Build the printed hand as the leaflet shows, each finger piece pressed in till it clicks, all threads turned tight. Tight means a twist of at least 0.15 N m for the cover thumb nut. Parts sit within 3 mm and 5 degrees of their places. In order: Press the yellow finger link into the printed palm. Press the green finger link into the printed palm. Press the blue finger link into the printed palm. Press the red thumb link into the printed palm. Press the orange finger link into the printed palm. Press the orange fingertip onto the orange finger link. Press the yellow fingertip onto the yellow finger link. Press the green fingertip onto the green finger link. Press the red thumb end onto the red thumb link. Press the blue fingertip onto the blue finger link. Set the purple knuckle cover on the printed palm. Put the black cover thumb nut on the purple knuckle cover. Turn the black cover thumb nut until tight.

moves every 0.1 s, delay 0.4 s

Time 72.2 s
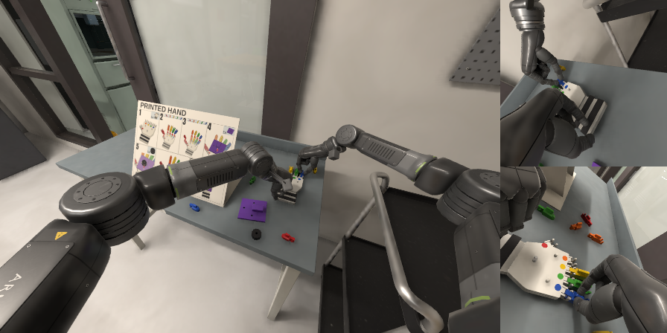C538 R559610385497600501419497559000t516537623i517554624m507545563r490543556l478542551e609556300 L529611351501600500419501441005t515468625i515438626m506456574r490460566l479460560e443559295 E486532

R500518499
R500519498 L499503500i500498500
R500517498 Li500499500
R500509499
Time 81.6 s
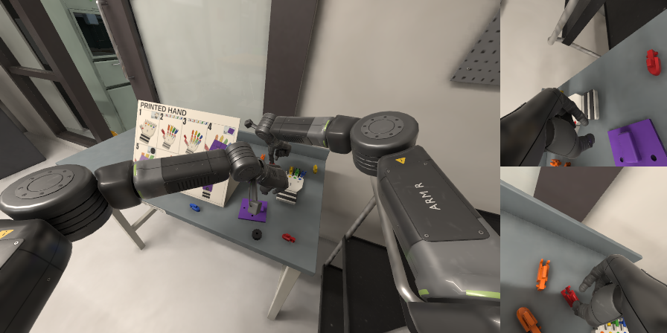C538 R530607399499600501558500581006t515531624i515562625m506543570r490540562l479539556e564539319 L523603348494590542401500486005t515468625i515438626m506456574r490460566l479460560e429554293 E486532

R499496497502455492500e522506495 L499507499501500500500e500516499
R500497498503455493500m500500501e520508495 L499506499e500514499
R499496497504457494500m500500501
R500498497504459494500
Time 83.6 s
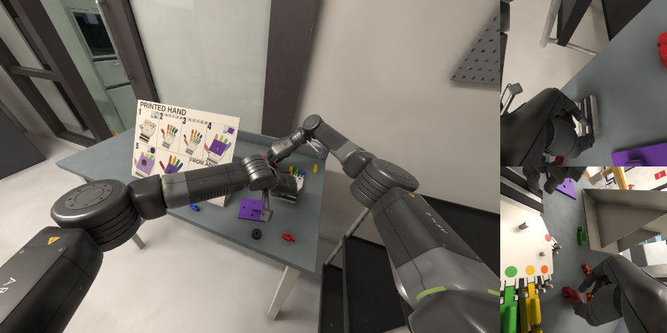C538 R530610398482590540409500460005t515532624i516561625m506543574r490540566l479539560e576564318 L530611352495587548401501489005t515468625i515439625m506456574r490460566l479460560e438562294 E486532

hold
Li499497502
hold
R499499499
hold
Li500496500
hold
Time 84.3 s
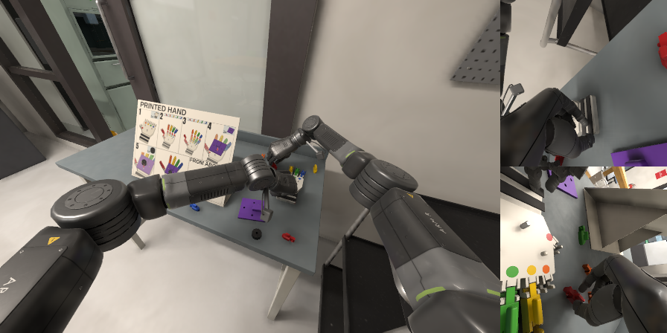C538 R530611398482590540408500460005t515532624i516561625m506543574r490540566l479539560e576565318 L530611352495587548401501489005t515468625i515439626m506456574r490460566l479460560e438562294 E486532

hold
R500498500t500501500i500499500 Li500496500
R500498500500501499500t500504500i500496500
hold
R500499499500501500500t500504500i500496500
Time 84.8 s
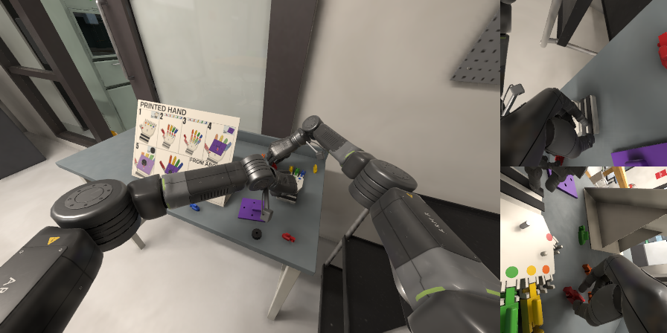C538 R530611398482590540408500460005t515532624i516561625m506543574r490540566l479539560e576565318 L530611352495587548401501489005t515468625i515439626m506456574r490460566l479460560e438562294 E486532

Rt500504500i500496500
R500499499500500500500t500504500i500495500
Rt500504500i500501500
R499498499t501503499i501496498 Li500498501
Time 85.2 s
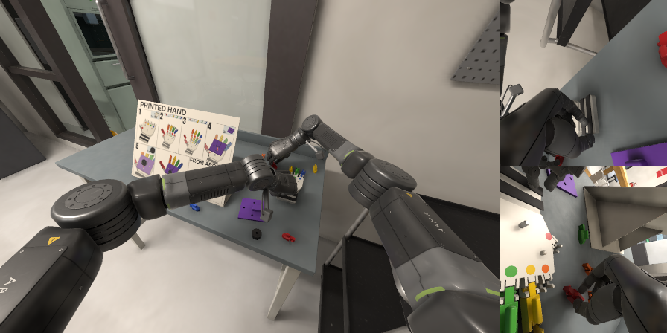C538 R530611399483590540408501460001t515535624i516559625m506543574r490540566l479539560e575564318 L530611352495587548401501489006t515468625i515438625m506456574r490460566l479460560e438562294 E486532

R499490498500501500500t501507497i501491497m500500497r500500497l500500498
R499481496500500500500t501507497
R498477486499498502500t501505498i501494498m500500497r500500497l501500497
R496479473498496503500t500504499i500497499m500500497r500500497e529497491
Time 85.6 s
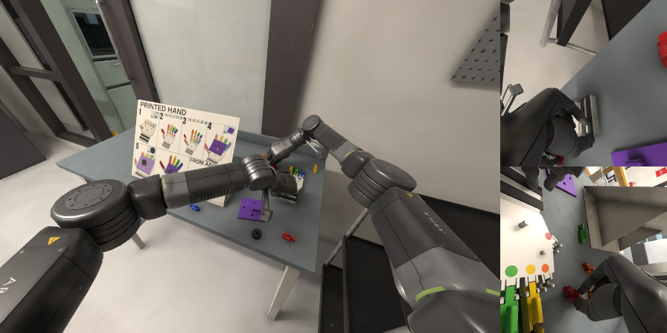C538 R531611399483590540408500461000t515537625i516557626m506543574r490540566l479539560e575564318 L530611352495587548401501489006t515468625i515438625m506456574r490460566l479460560e438562294 E486532

R496488464498494504500m500500497l501500498e535502486
R495496462498494504500m500500497r500501498l500501498e531506486
R495504471498495503500t501505498i501495498e521509488
R497508481499497502500t501506498i501494498m500501498r500501498l500501499e512508494
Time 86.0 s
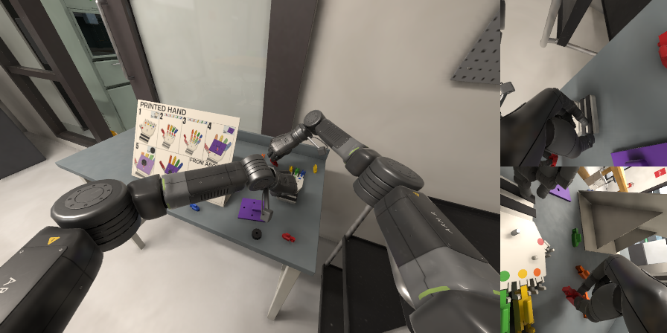C538 R530605397482590539408499460000t515538624i516555625m506543571r490540563l479539557e579563317 L530611352495587548401501489005t515468625i515438625m506456574r490460566l479460560e438562294 E486532

R498506491t501505499i501495499r500501498l500501498
R499502497t500504499i500497499m500500499r500501499l500500499
Li500499500
Rm500500501r500500501l500499501
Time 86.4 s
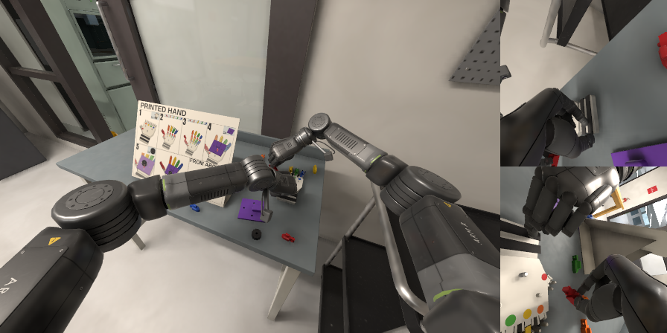C538 R528603383475590536412494453000t515538624i516555625m507544568r490541561l479540555e592565311 L529611352495587548401501489005t515468625i515438626m506456574r490460566l479460560e438563294 E486532

R499499499499499500500m500500501
R500500500499497499500
R500501500499495498500
R500502499499496498500
